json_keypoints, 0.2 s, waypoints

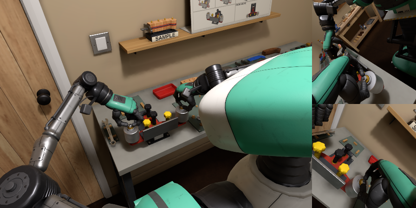R 473 -91 130, 8 2 -100, 99 14 8, 3, tips 18 35 106, 18 61 108, 6 45 63, -10 42 56, -22 42 51. L 478 130 131, -2 -8 -100, 43 90 -8, 5, tips 15 -32 106, 19 -60 108, 6 -44 67, -10 -41 60, -22 -41 54. Base. Camera -24 263 627, 71 -34 -62, -46 -88 -5
{"right": {"points": [462.9, -93.1, 249.4, 461.4, -92.4, 128.9, 484.0, -89.1, 130.8], "thumb": [18.4, 34.9, 106.1], "index": [18.0, 61.0, 108.3], "middle": [6.3, 44.6, 62.7], "ring": [-10.2, 41.7, 56.2], "little": [-21.9, 41.7, 50.9]}, "left": {"points": [481.0, 138.8, 250.5, 483.7, 140.8, 129.9, 473.0, 118.6, 131.8], "thumb": [15.1, -32.4, 106.1], "index": [18.6, -60.0, 108.2], "middle": [6.4, -44.3, 67.3], "ring": [-10.0, -41.0, 59.9], "little": [-21.8, -41.0, 53.9]}, "base": [0.0, 0.0, 0.000]}

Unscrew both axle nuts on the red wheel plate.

{"right": {"points": [463.0, -92.6, 248.6, 458.1, -92.5, 127.7, 487.5, -88.1, 130.2], "thumb": [18.4, 28.9, 107.1], "index": [17.0, 66.1, 108.3], "middle": [6.3, 44.6, 64.7], "ring": [-10.2, 41.7, 58.2], "little": [-21.9, 40.8, 51.9]}, "left": {"points": [481.3, 139.2, 249.2, 485.0, 143.8, 128.4, 471.9, 116.4, 130.8], "thumb": [15.1, -28.4, 106.1], "index": [17.6, -66.0, 108.2], "middle": [6.4, -44.3, 68.3], "ring": [-10.0, -41.0, 60.9], "little": [-21.3, -40.4, 54.3]}, "base": [0.1, 0.0, 0.000]}
